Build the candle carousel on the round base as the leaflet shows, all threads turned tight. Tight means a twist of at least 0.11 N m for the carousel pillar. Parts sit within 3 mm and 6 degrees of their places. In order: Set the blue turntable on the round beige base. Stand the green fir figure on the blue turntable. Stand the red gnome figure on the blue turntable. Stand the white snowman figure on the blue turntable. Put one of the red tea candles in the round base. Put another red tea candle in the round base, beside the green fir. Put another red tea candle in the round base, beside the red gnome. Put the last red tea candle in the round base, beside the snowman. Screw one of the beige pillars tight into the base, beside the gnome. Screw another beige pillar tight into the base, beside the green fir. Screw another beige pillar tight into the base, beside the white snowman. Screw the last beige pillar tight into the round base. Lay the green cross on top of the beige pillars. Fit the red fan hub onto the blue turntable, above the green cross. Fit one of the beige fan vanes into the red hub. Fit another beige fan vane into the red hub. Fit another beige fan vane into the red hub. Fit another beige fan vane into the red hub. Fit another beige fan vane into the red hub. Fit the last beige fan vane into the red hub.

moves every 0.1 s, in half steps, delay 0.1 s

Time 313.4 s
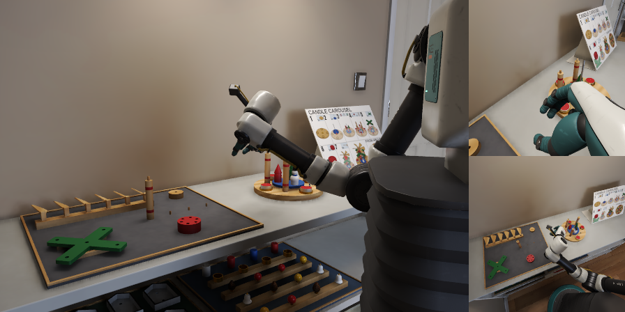C512 R504554525448577538554495584032t514523625i524570625m507571625r490540566l479540559e575562456

R449500477503462482500
R451500476505462484500
R451498478505462484500
R453500478503462484500
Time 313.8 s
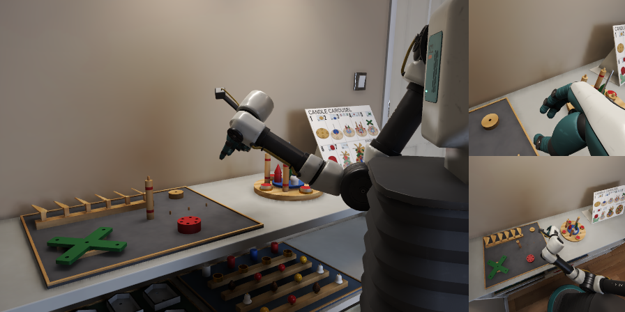C512 R492555519450583526527486595032t514523625i524570625m507571625r490540566l479540559e571561453

R451498478503462484500
R453500478503462484500
R453500478505462482500
R453498478505462482500
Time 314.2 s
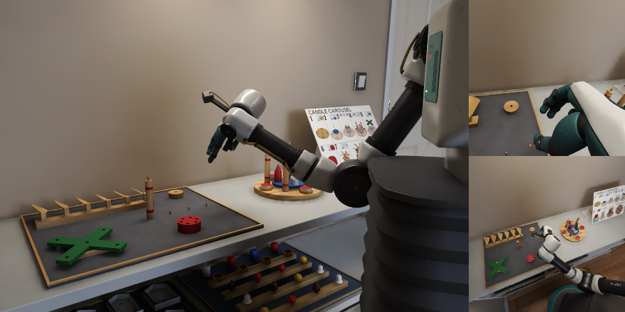C512 R482556515456588515499483599032t514523625i524570625m507571625r490540566l479540559e567559453

R453498478503462484500
R453498478503462484500
R455500478503464484500
R453500476505462482500
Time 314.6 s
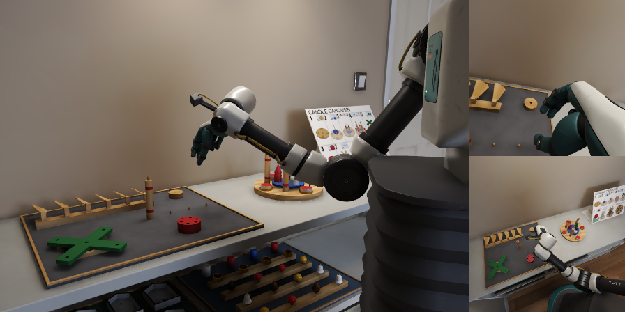C512 R473556511464593507472482594032t514523625i524570625m507571625r490540566l479540559e562556454

R451498476505462484500
R451498476503462484500
R453500476503464484500
R451500476503462482500
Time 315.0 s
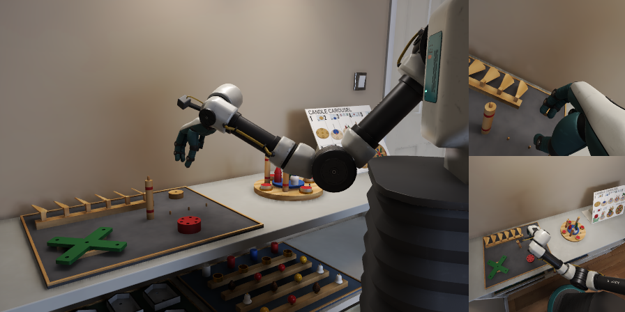C512 R464557506474597502447484583032t514523625i524570625m507571625r490540566l479540559e555551455

R449500477503462482500
R449498477503462484500
R449500475505464484500
R447502473505462484500
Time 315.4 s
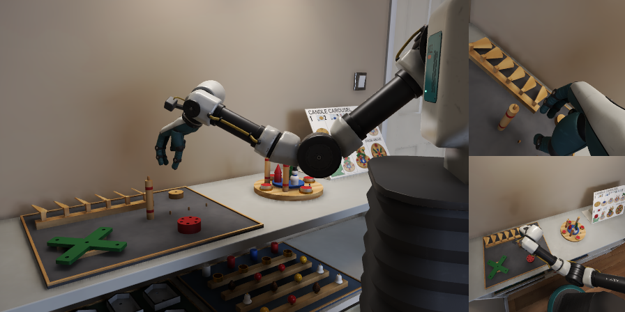C512 R454558502487599499425491566032t514523625i524570625m507571625r490540566l479540559e547543457

R447504473503464484500
R453506476503468486500
R463506482502476490500
R479504487502486494500
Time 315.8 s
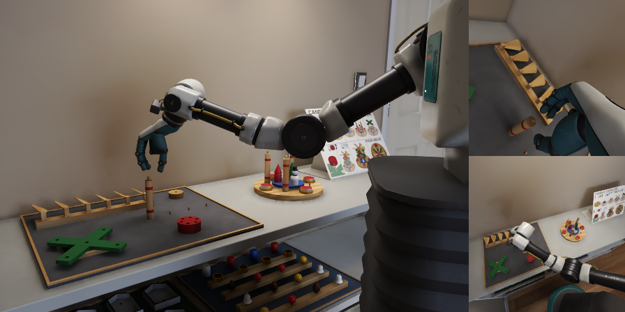C512 R444560497498600500411499546032t514523625i524570625m507571625r490540566l479540559e539533458

hold
hold
hold
R502516498
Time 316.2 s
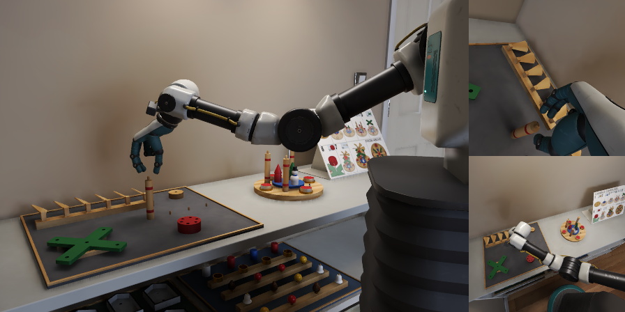C512 R442561497500600500410500543032t514523625i524570625m507571625r490540566l479540559e537529458

R500534498
R502546498
R502540498500500502500t501501500
R502528498t501506499i499498500m500498499r500500499
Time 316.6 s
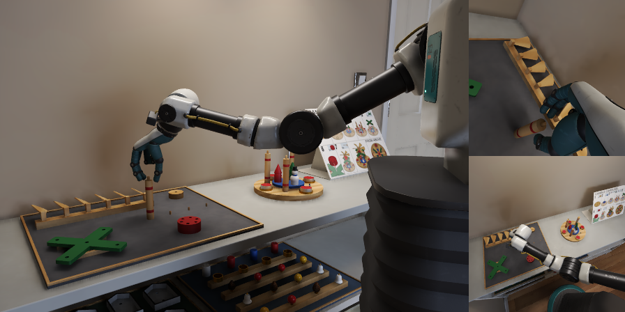C512 R442566497500600500410500543032t514523625i524570625m507571625r490540566l479540559e537530458

R502512498t500502500i500498500m500497500r500501500
Rt500504499i500499500m500498500
Rt500499500m500501500
Ri500499500m500499500
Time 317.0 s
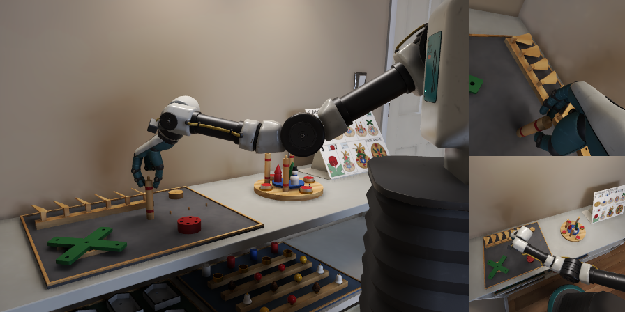C512 R442571497499600500410500543027t515527624i524569625m507569625r490541566l479540559e538532458

Rt500503500i500496500m500495500r500499500
Rm500496500
Ri500496500m500495500
Rt500503500i500496500m500495500
Ri500496500
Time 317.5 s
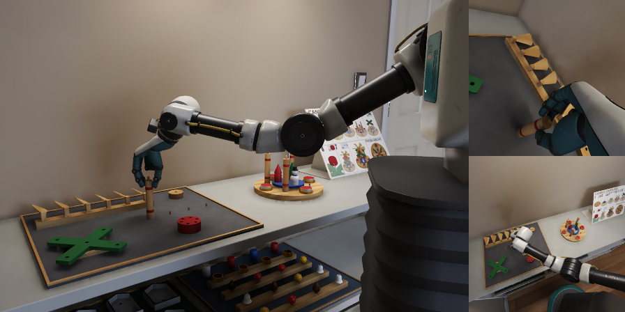C512 R442571497499600500410500543019t515530624i524564625m507564625r490540566l479540559e538532458

Rt500503500i500495500m500495500
Rt500498500i500495500m499500500
Rt500502499i500499499m500499499
Rt501507498i499499499m500498499r500501498l500500499
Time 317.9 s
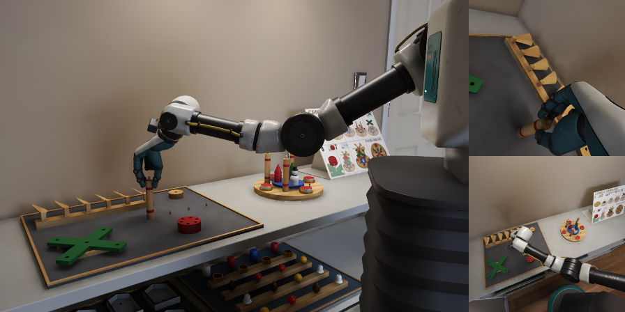C512 R442571497499600500410499543016t515529624i524560626m506560625r490540566l479540559e538532458

Rt501510498i499499499m500497499r500500497l500500497
Rt500506499r500500497
Rt500506499i499497499r500500497l501500498
Ri499496499r500500497l501501498
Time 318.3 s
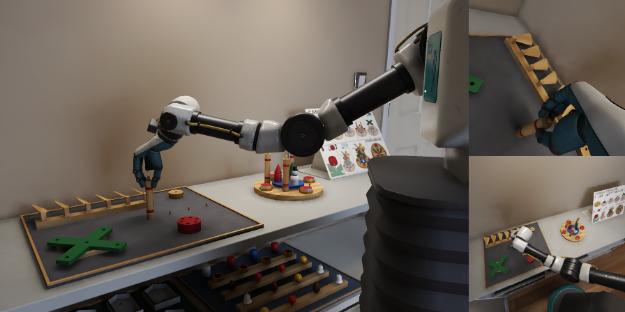C512 R442571497499600500410500543014t515532624i524561625m506560625r490540563l479540557e538532458

Rt500507498i499495499m500496498r500500497l501501498
Rm500495498r500500497l500500498
R502492498t501508498r500501497l500500498
R502476498l500500498
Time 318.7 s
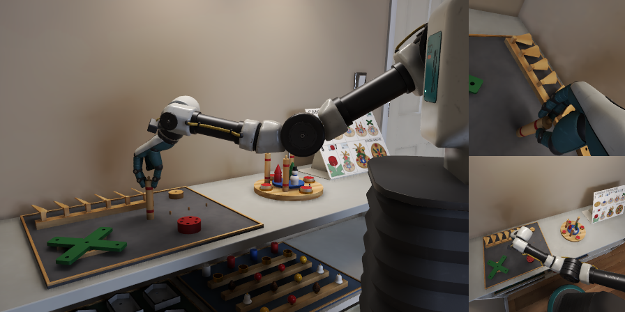C512 R442571497499600500410500543013t515532624i523561625m506559625r490540560l479540554e538532458

R506456500502496500500r500501498l500501498
R524442503502486500500l500501498
R543440510500474500500t500509498r500501498
R557446513500466498500t500510497i500495498
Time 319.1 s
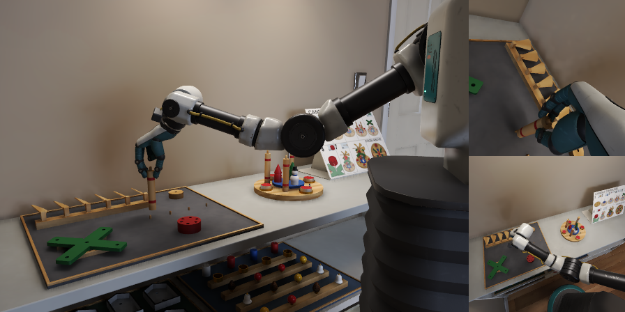C512 R443564497499600501408499539013t515532624i523561625m506559625r490541557l478541552e539532458

R559450515500462498500m500495498r499501499
R559458513500460498500r499502499
R559458513500460500500t501510497
R559458513498460500500
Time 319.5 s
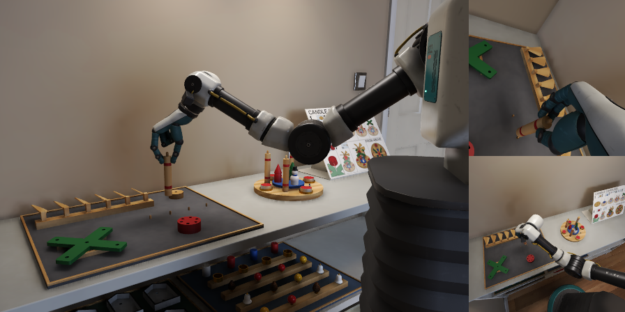C512 R456554501500600501401500513012t515532624i524560625m507559625r490543556l478541551e544537465

R559458513498460498500
R559460513498460498500
R559460513500460500500
R557460513500462500500
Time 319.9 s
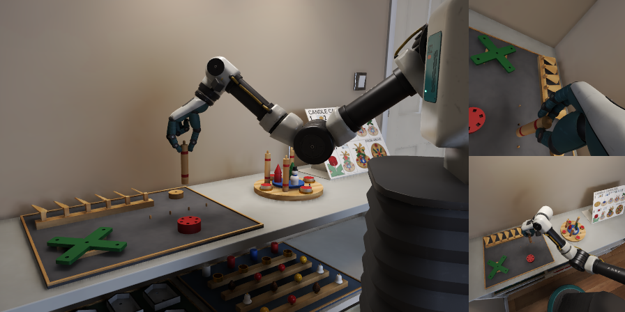C512 R467547504500600501401500486012t515532624i524561625m507559625r490543556l478541551e550539475

R557460513500462498500
R559460513498460498500
R561458515498460500500
R561458515498462500500
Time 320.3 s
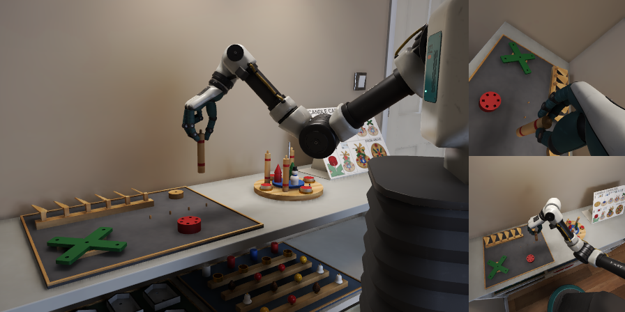C512 R478539507500600501408500460012t515532624i524561625m507559625r490543556l478541551e555537487

R559458513498462498500
R551462512498466498500
R538470508500474500500
R522482503500486500500
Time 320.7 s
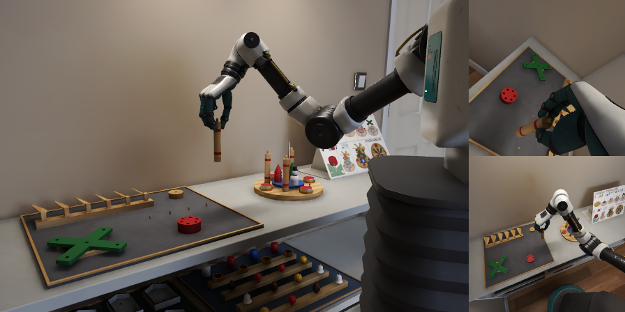C512 R489532510500600500421500439012t515532624i524561625m507559625r490543556l478541551e562533498

hold
hold
R502496498
hold
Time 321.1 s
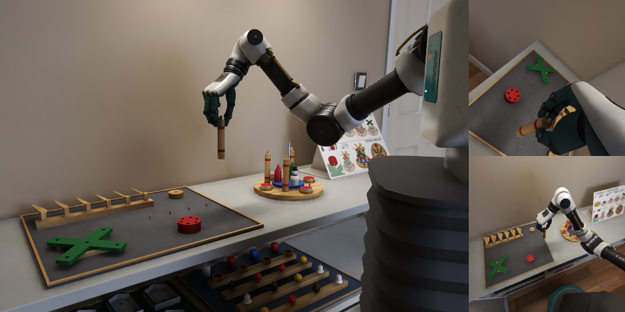C512 R491531510500600500423500436012t515532624i524561625m507559625r490543556l478541551e563531501

B499498497
B496493489
B491486478
B486478467
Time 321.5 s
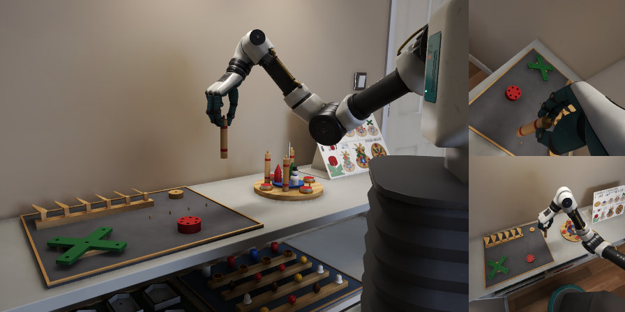C512 R494531514500600501422500438012t515532624i524561625m507559625r490543556l478541551e566531502

B482472458
B479468451
B478466447
B477465446
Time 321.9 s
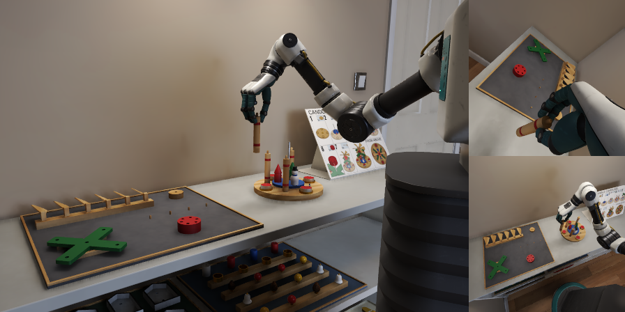C512 R521531537500600500414500449012t515532624i524561625m507559625r490543556l478541551e589531515

B478466448
B480469452
B483474460
B487481470
